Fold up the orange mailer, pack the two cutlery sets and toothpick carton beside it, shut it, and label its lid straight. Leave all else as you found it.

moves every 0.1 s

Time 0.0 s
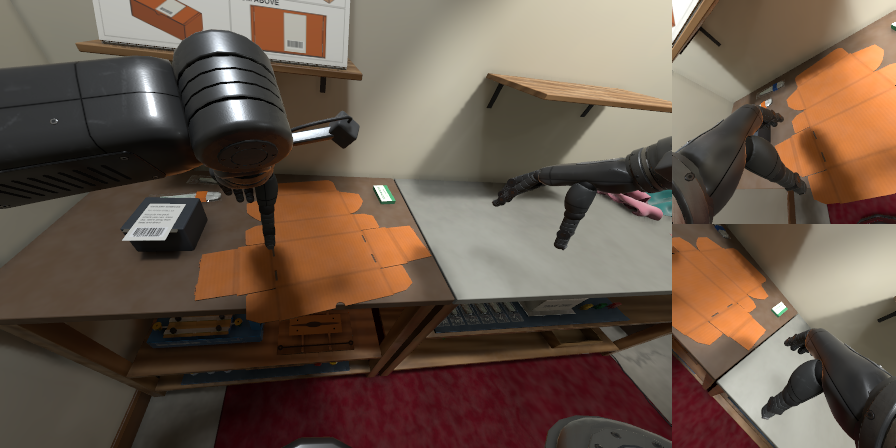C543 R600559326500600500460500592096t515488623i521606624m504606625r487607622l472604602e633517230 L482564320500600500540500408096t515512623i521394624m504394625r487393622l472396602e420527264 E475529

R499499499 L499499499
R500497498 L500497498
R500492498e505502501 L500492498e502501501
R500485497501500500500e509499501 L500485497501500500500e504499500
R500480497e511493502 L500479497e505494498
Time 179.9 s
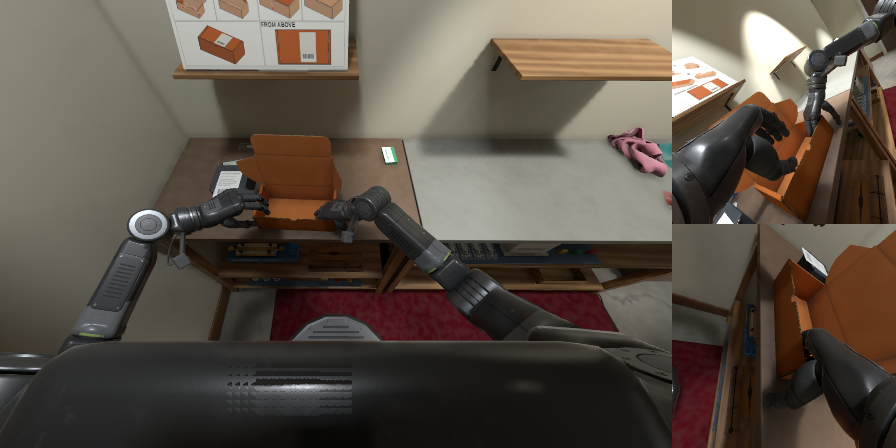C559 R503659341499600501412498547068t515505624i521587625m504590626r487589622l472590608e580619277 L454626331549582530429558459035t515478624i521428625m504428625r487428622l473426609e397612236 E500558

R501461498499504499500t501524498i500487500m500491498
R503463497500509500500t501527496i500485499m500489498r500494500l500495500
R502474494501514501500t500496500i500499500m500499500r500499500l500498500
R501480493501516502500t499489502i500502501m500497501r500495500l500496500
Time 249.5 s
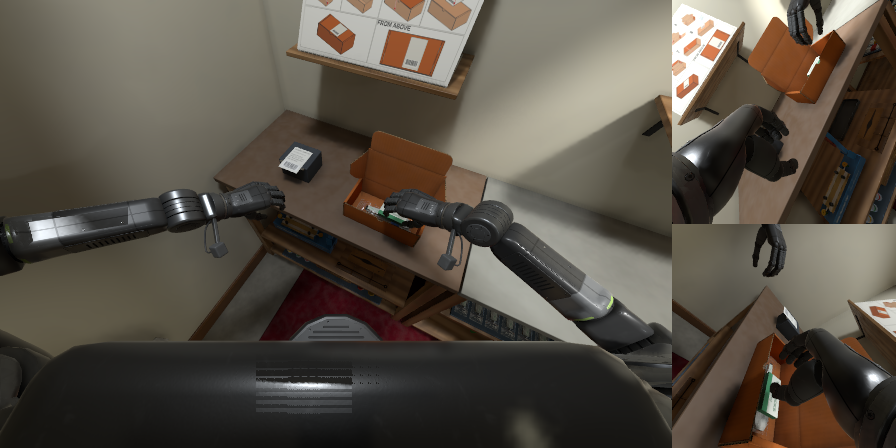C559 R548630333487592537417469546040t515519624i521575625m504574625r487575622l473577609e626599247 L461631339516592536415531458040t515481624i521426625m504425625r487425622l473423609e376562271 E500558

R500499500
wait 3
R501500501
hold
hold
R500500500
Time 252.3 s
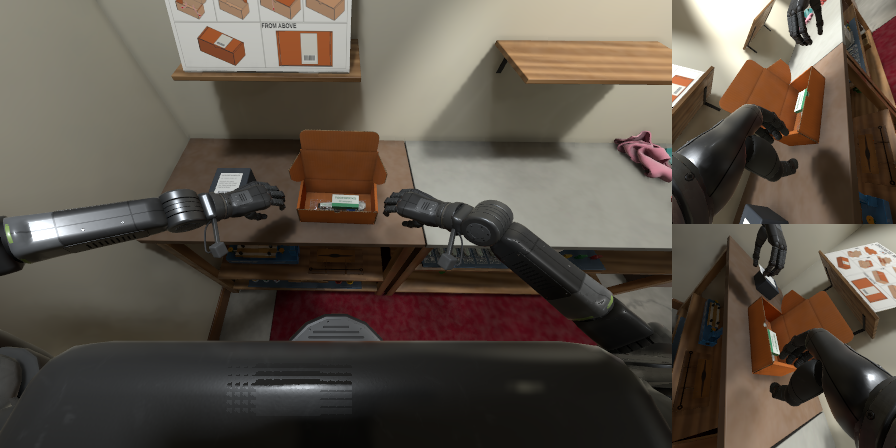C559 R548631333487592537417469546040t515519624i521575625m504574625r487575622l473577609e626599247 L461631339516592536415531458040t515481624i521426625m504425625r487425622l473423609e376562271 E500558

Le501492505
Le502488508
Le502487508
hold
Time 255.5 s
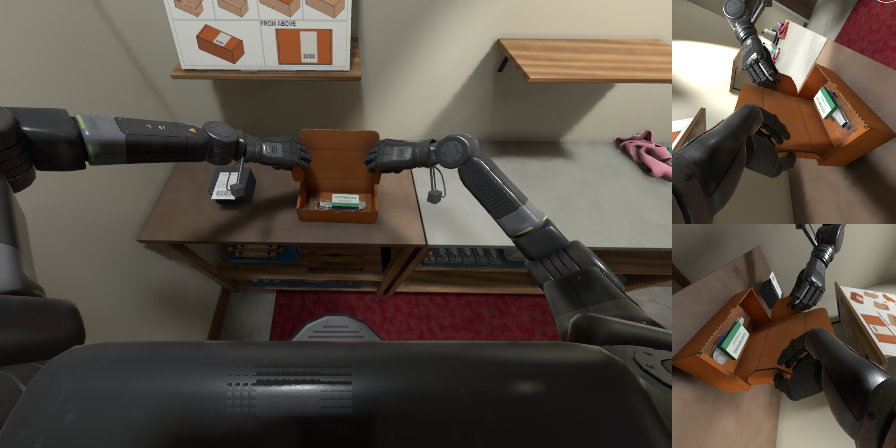C559 R537620367486585551402479508013t516535622i521561624m504565624r488563622l472565609e610598281 L478620370519584550402521502022t515472624i521435625m504435625r487437622l473435609e399543301 E500558

R494499498500505500500t500506498i500498499m500499500 L507500497500495500500i500504500m500505500r500506500l500505500
R494499498500505500500t500505498i500499499m500499500 L506500497500494500500m500505500r500506500l500505500
R494499499500505500500t501507499i500496500m500497500r500498500l500498500 L506500498500494500500i500504500m500505500r500506500l500505500
R494499499500505500500t501506499i500496500m500497500r500497500l500497500 L506500498500495500500i500504500m500505500r500506500l500505500
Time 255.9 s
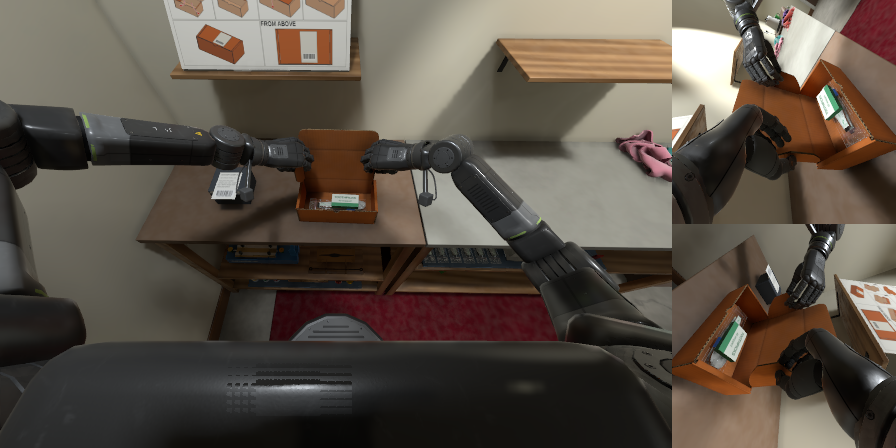C559 R535621367490585552403480515005t516540621i521558623m504563624r488562622l472564609e609599281 L481621370515585551402521494020t514476624i521440625m504441625r487445622l473441609e400542302 E500558

R494500498500505500500t500506499i500496500m500496500r500496500l500497500 L506500498500495500500i500504500m500505500r500505500l500505500
R495500498501504500500t500506498i500496499m500496499r500496500l500496500 L506500498500495500500i500504500m500505500l500505500
Ri500496499r500496500l500496500 L504499498i500504500m500505500
R499499499500501500500t501506498i500496499m500497500 Li500504500m500505500
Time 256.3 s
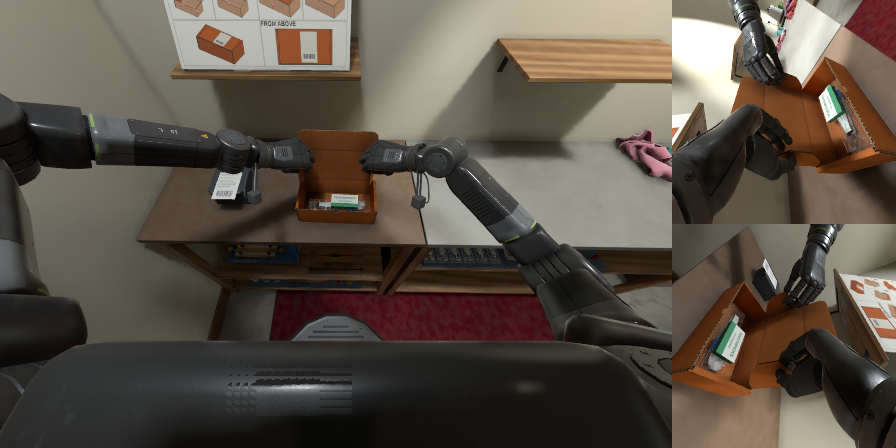C559 R533621367492585553404479519001t516542621i521556624m504559623r488557622l472559609e608600281 L482621369512585552403521489015t514476624i521445625m504447625r487449622l473447609e402542303 E500558

Li500505500
Rt501507498i500495499r500499500l500499500 Lt501497500m500501500r500501500l500501500
Rm500498500r500498500l500498500 Lt501492499i500501499m500500499r500503500l500503500
R499500498501500500500t501508497i499494498 L500500498t501486497i500503498m500502498
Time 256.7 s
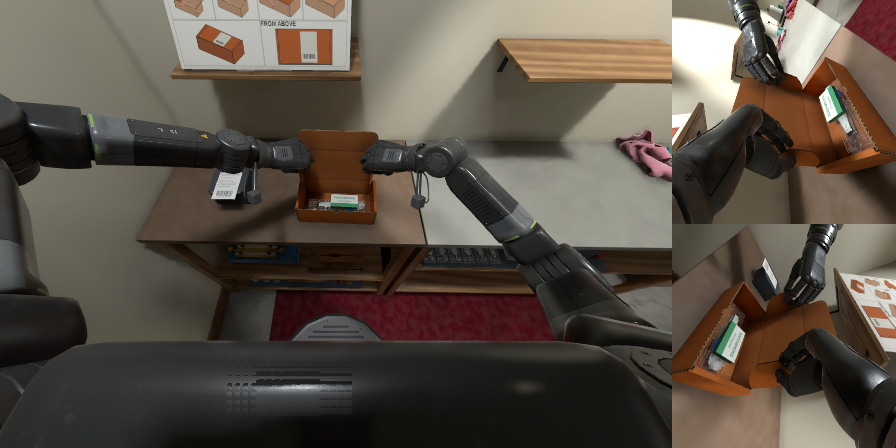C559 R533621367493585552404479519000t516542622i521556624m504557624r487556622l472557609e608600281 L482621369512585552403521489008t515472624i521449625m504450625r487451622l473449609e402542303 E500558

R499505491507502499500r500498499l500498500 L501506491506498500500t502482495i499505497m500503498
R499512483513503497500t501509497i499493498m500498500r500497499 L501511483513497501500t501488497i500503498r501503499
R499516479517504496500 L500515478517496502500t501490497i500503499m500504499r501504498l500501500
R499518481517504496500i500493498m500498499 L499516480518496502500t502489497i500505499
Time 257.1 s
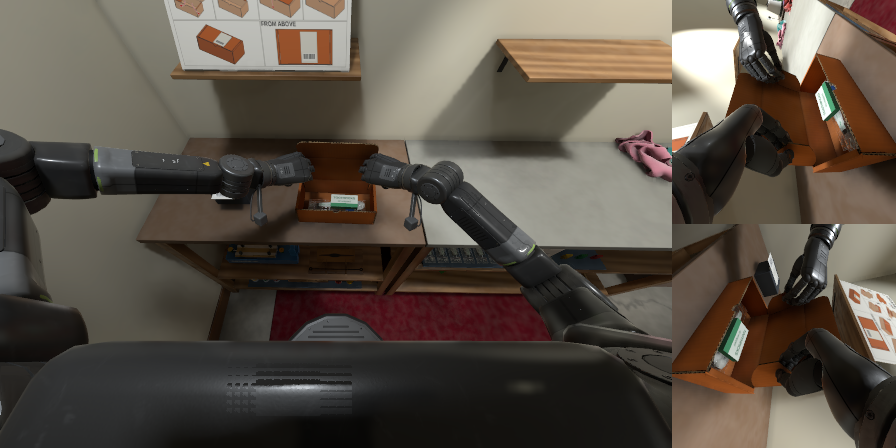C559 R533625362498574568404479520000t516542622i520555624m504556624r487555622l472556609e609605273 L482625364508574567403521489000t515466623i521451623m504451624r487451622l473450609e396552300 E500558

R500520483517504497500t501510497i500493498m500498499l500499500 L499518483518496502500
R501522485517503497500 L498520485517496502500t502487496i499506498m501505498
R502524487516504496500t502511496l500499500 L497522487517496502500m501506498
R503526490516504496500i500492497m500497499 L496524489516496502500t502486496e500540482
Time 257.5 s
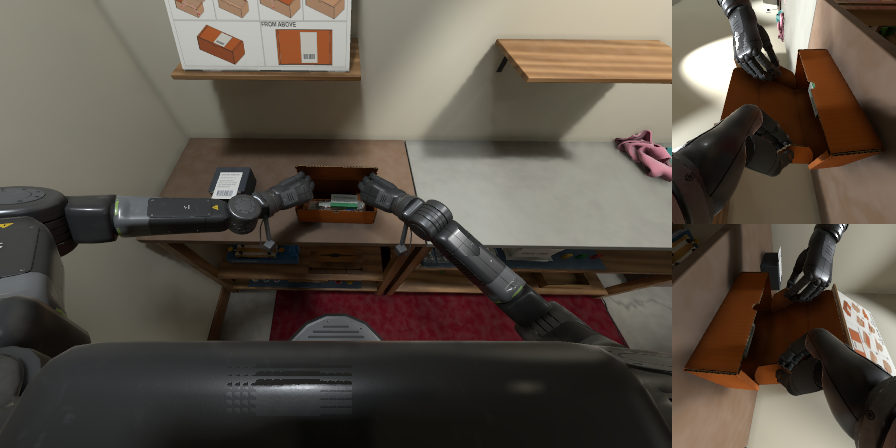C559 R533631357504555583404479519000t515542622i520555625m504556624r487556622l473555609e606615258 L482632359502555583403520489000t515466623i520453624m504452625r487451622l473450609e392571293 E500558

R504527491516504496500 L495525491516496501500t502485496e503537484
R505527492514504497500 L494524493515496501500i500505499
R505520495508503498500 L495518496509497500500t503484495m501506498
R504512500t504514495r501495498l497499500
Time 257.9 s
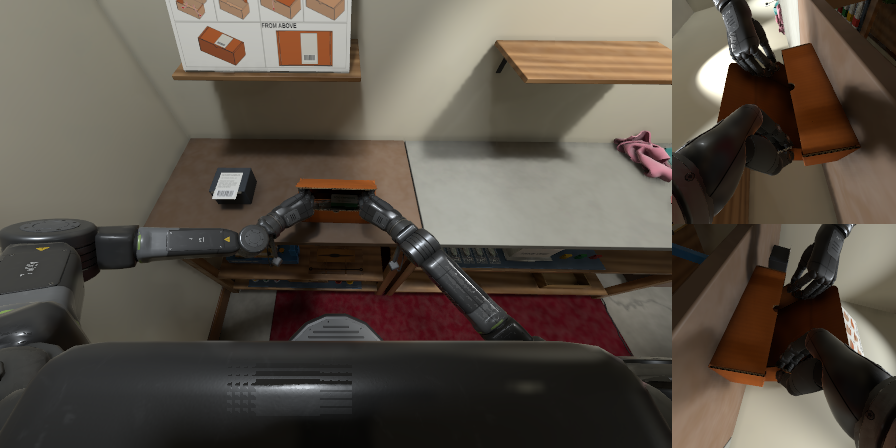C559 R534638354509538592404479518000t514541623i521553624m504556624r487557623l474556610e599622244 L481639356499539592403521490000t514467624i520454624m504452626r487450622l474449610e394583288 E500558

Ri499494498m500497499
Rt505515494 Lt504483494i500503498m500507496l498503499
Rl497498500
R500500501500500500500
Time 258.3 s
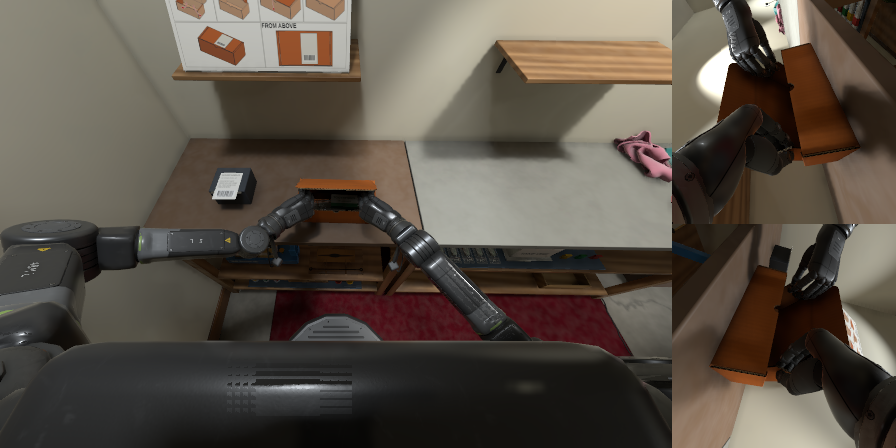C559 R533638354509538592404480518000t514541623i520554625m504556625r487557623l473557610e598623244 L481639356499539592403520490000t514467624i521454624m503452625r487450622l473449610e394584288 E500558

Rt506515494r501495498l496497499
hold
Rl496498500
R500500501500500500500 Lt505483494r501503499
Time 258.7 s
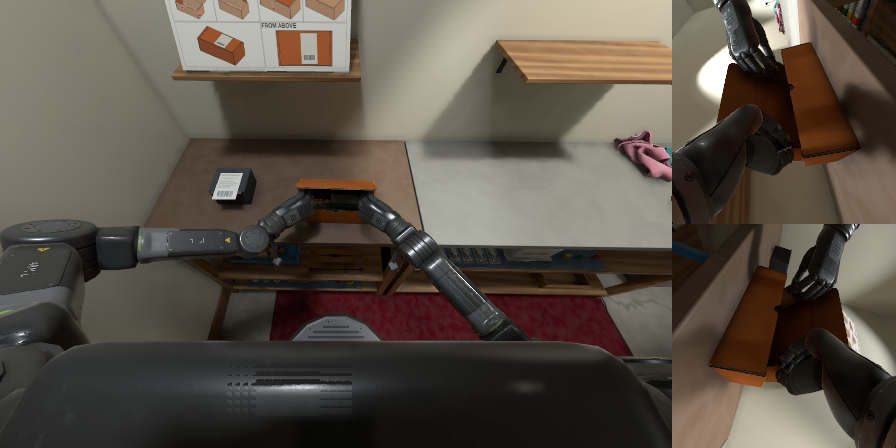C559 R533638354509537593404480517000t515541623i520554625m504556625r487557622l473555610e598623243 L481639356498539592403520490000t514467624i521454624m503452625r487450622l473449610e394584287 E500558

hold
Rt506515494l495500500
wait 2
R500500501500500500500
hold
L497504501t506483494m501508496
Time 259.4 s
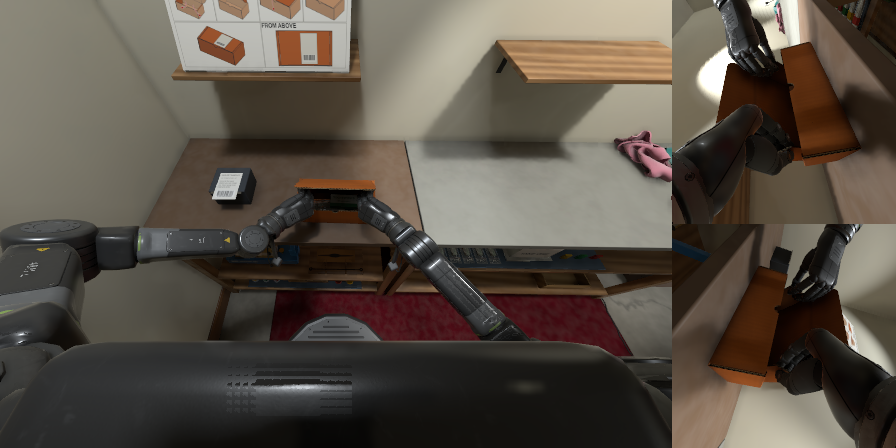C559 R532638353509535593403481516000t515541623i520554625m504556625r487557622l472555610e598623243 L480639356498539592403521489000t514466624i521454624m503452625r487450622l473450609e394584287 E500558

hold
R501501501498501501500t504509496i500496498m500498499r500498499l498500500
R504504502496501502500t501502500i500499500m500499500r500499500l499500500
R505505503495502503500t500499500i500501500m500501500r500501500l500501500
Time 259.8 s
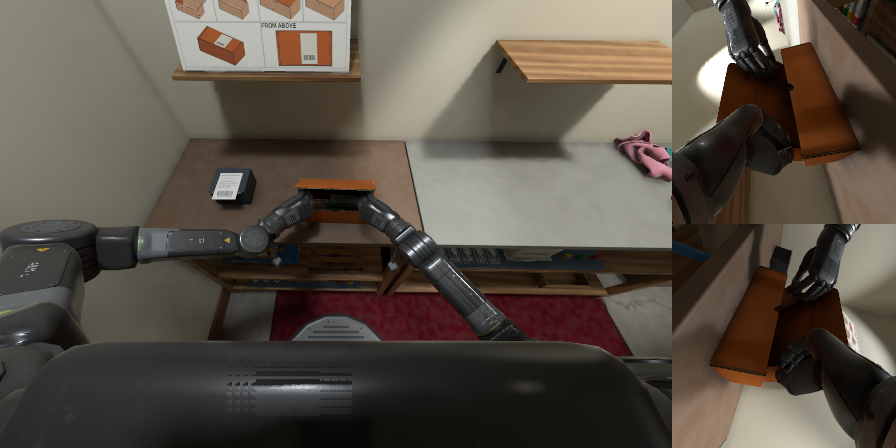C559 R533638354509537592404480517000t515540623i520554625m503556625r487558623l473556610e598623243 L480639356498539592403521490000t514467624i521454624m502452625r487450622l472450609e394584287 E500558

R505504503496501502500t500499500i500502500m500502500r500501500l499501500
R502503501497501501500t501502499i500501500m500500499r500498499l500498499
R501502501498500500500t501502499i500501500m500501500r501499499l500498499 Lt506483494m503509495r500502499l498501500
Rt501498499i500504500m500504500r501502499l501502500
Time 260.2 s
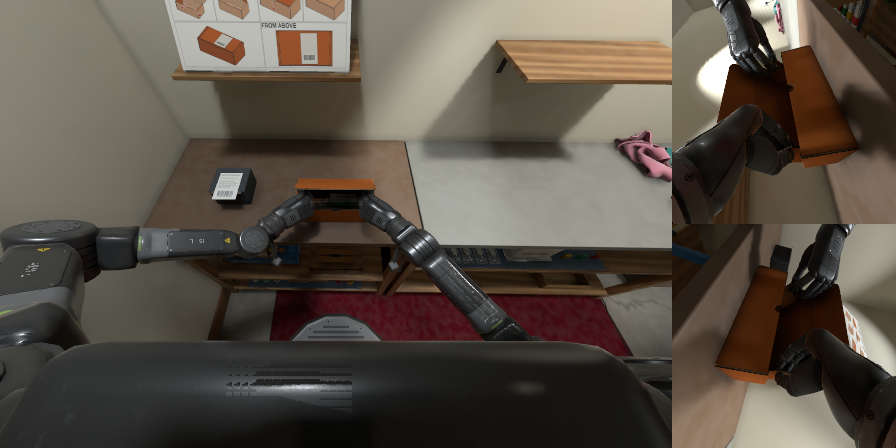C559 R533639354509540591404480519004t514537624i520555625m504557624r487560623l472559610e598622244 L480639356498539592403520490000t514467624i521454624m503452625r487450622l473450609e394584287 E500558

R501501501t502490500i500511501m500510501r500508499l500514499
R501500496499500501500t502494500i500505500m500504500r500505499l501508499
R504496484t500492501i500508500m500506500r500507499l500510498
R507495474i500504500r500503500l500503500
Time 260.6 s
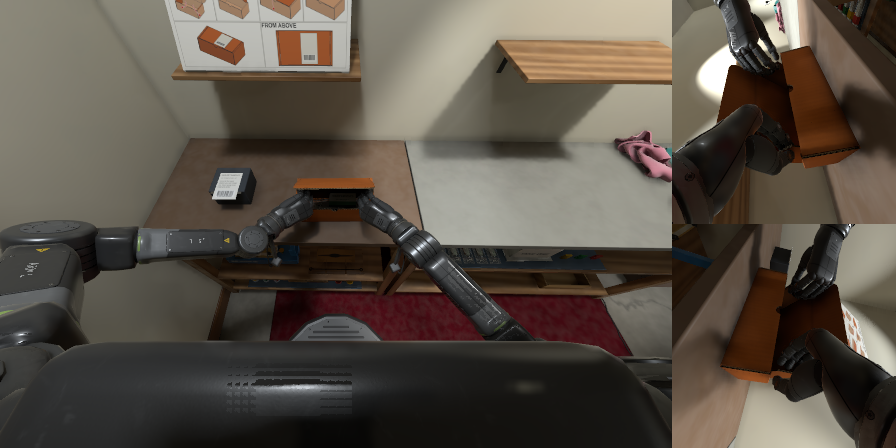C559 R534639351509541591404479519020t515529624i520564625m503565625r487567622l473569609e600622242 L480639356498539592403521489000t515466624i521453624m506453625r487451622l473451609e394584287 E500558

R509494470t500495500i501505500m500504500r500503500l500503500
R506493472499501502500t500496500i501503500m501503500r500502500
R500490479496504508500i500503500l500501500 Lt507483494r500501500l497500500
R493488484493507513500t500497500i500503500m500503500r500502500l500502500
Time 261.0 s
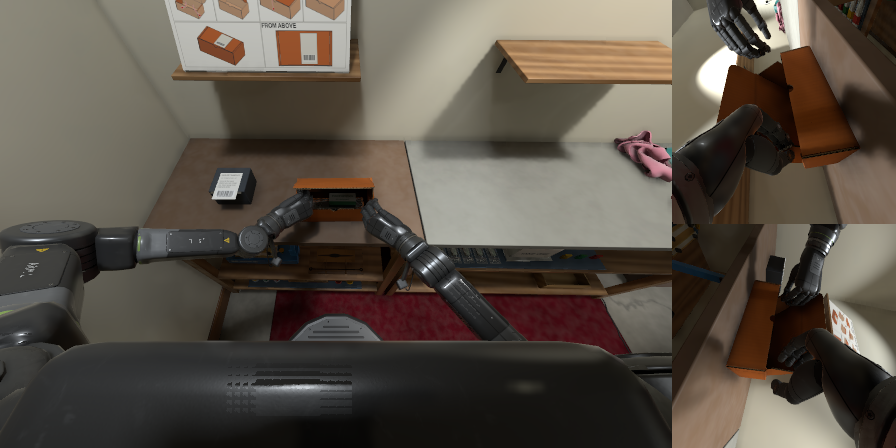C559 R536636340509544590405475521030t515524624i521569625m504570625r487570622l473572609e601621231 L480639357498539592403521489000t515466624i521453624m506453625r487451622l473451609e393584287 E500558

R491487486492508516500
R491487486492508516500t500498500i500502500m500502500r500502500l500502500
R491487487493508516500
R491487488493508515500t500498500i500502500m500502500r500502500l500502500
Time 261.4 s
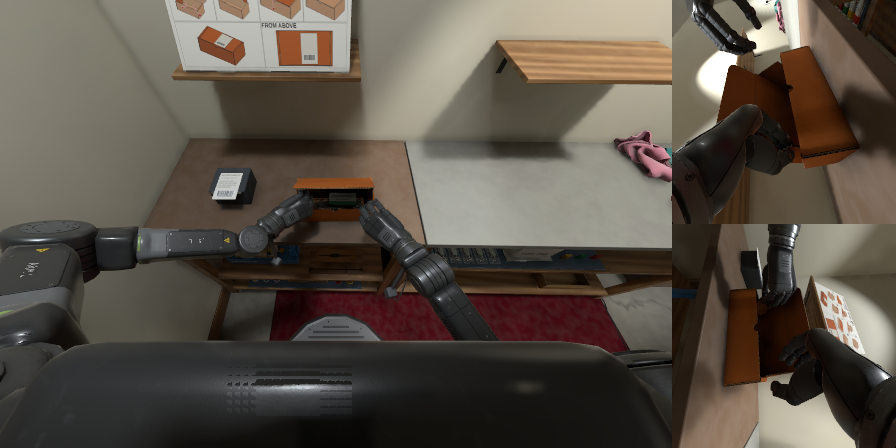C559 R533631334507555583416458535035t515522624i521572625m504572625r487573622l473575609e591625221 L480639357498539592403521489000t515466624i521453624m506453625r487451622l473451609e394584287 E500558

R491487489492508515500
R491487490492508515500t500498500i500502500m500502500r500502500l500502500
R491486491493508516500
R488484491495508516500
